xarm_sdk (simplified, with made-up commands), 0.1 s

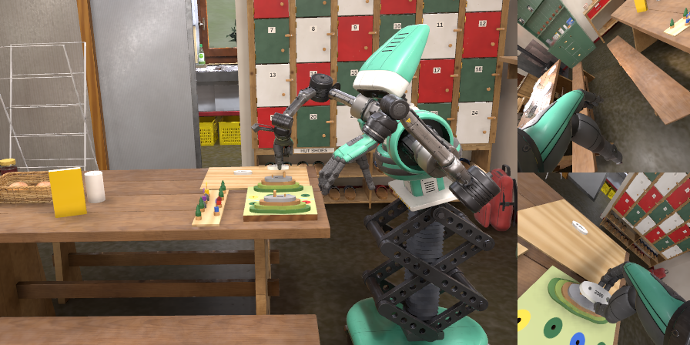R 484 -230 127, 0 0 -100, -8 -100 0, 26, tips 15 25 124, 23 67 125, 7 67 125, -10 43 56, -22 42 51. L 374 544 285, -1 0 -100, -100 0 1, 96, tips 15 12 123, 21 -106 124, 4 -106 125, -13 -107 122, -28 -104 102. Base. Camera 626 1753 693, -3 -96 -29, -100 4 -3
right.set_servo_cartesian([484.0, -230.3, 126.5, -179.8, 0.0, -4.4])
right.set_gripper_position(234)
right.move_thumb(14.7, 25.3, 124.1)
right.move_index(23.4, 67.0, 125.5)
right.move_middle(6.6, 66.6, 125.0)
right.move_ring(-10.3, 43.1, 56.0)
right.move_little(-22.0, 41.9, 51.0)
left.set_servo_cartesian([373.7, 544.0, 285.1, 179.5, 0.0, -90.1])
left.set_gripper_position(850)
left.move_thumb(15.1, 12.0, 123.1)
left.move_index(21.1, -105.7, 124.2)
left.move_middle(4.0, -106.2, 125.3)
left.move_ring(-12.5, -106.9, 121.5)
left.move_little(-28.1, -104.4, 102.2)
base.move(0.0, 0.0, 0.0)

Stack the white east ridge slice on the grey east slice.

right.set_servo_cartesian([483.3, -231.0, 121.2, -179.9, 0.7, -4.4])
right.set_gripper_position(100)
right.move_thumb(17.7, 52.7, 114.6)
right.move_index(21.6, 52.8, 121.3)
right.move_middle(5.9, 53.6, 120.0)
right.move_ring(-10.8, 42.7, 55.5)
right.move_little(-21.4, 41.1, 51.3)
left.set_servo_cartesian([373.8, 544.0, 285.0, 179.5, 0.0, -90.1])
